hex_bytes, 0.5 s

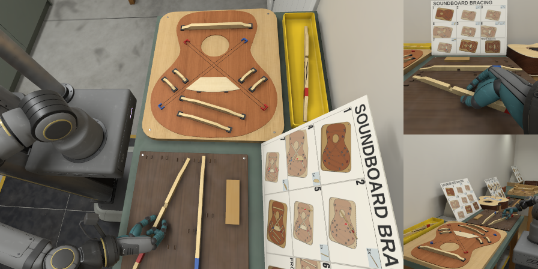R -175 639 34, 28 71 65, 92 -1 -39, 8, tips 13 25 104, 13 54 105, 5 37 62. Base. Camera 641, -9 92 38, 100 10 0

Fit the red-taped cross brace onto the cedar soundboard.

800800800800800800FFF80286480180F7AE801800800800800800800
